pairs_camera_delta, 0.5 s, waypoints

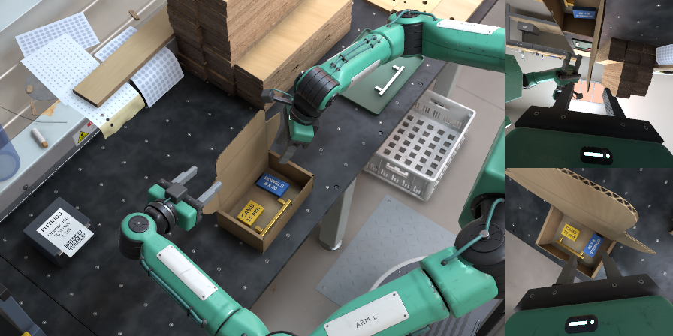R 71 -43 1553, -33 61 72, -6 -78 63, 48. L -104 26 1420, 58 -52 63, -81 -49 34, 56. Base. Camera 2308, -2 -54 -84

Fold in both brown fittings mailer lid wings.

R: position x=+21 y=-56 z=+3 rotation rx=-1.3 ry=-16.1 rz=-14.3 grip=-4 | L: position x=+0 y=+0 z=+0 | base forward=+0 left=+0 turn_left=+0.0
